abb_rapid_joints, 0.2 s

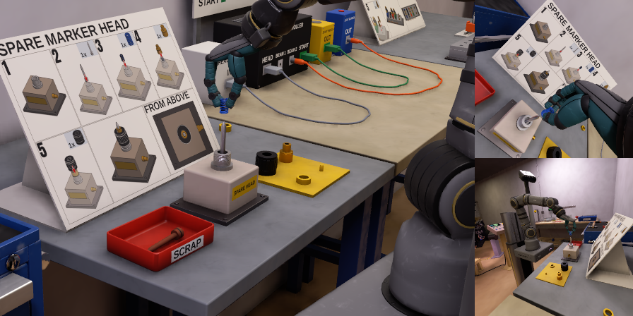R joints -55 -18 -52 116 -14 39 0, 458 -8 179, 0 0 -100, 99 12 0, 7, tips 13 29 104, 21 47 105, 5 50 105. Torso joints 515. Base. Camera -309 904 536, 59 -73 -36, -77 -64 5
MoveAbsJ [-54.6,-17.7,-52.4,115.6,-14.5,39.0,0.0], vmax, fine, tool0;
g_MoveTo 7.3;
Set_thumb [13.0,28.6,103.9];
Set_index [20.6,47.3,105.5];
Set_middle [5.1,49.6,105.5];
Set_torso [515.2];
Set_base [0.0,0.0,0.0];

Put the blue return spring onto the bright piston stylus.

MoveAbsJ [-54.8,-17.4,-53.0,116.5,-14.1,37.8,-0.3], vmax, fine, tool0;
g_MoveTo 0.0;
Set_thumb [13.7,34.8,102.3];
Set_index [19.5,44.9,104.7];
Set_middle [5.0,47.2,104.3];
Set_base [0.1,0.0,0.0];
